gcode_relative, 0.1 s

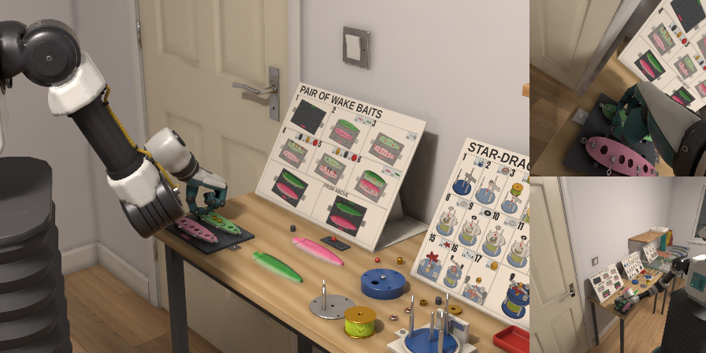R 384 -484 20, 0 0 -100, 43 -90 0, 1, tips 17 34 106, 19 56 108, 7 44 67, -10 42 60, -21 40 54. Base. Camera -1388 -242 837, 91 -19 -38, -22 -98 -2

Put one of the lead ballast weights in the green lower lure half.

G91 G1 X0.0 Y0.0 Z0.0 A0.0 B0.0 C0.0 S8.1
M100 (thumb) 0.0 -1.2 0.2
M100 (index) -0.1 1.5 0.0
